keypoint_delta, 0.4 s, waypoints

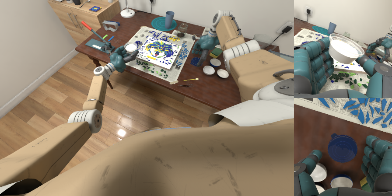R 418 561 642, 0 100 0, 21 0 98, 113, tips 0 -71 180, 43 68 184, 14 68 184, -14 68 184, -43 68 184. L -109 487 608, 67 -1 74, 68 -41 -61, 55, tips 0 43 180, 43 -38 184, 14 -38 184, -14 -38 184, -43 -38 184. Camera 612, 0 90 44, 100 0 0

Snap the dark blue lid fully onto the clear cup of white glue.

R500510500499501497501500505t500499500i500500500m500500500r500500500l500500500 L500500500490505509510494491t500485497i500506499m500507499r500507499l500507499
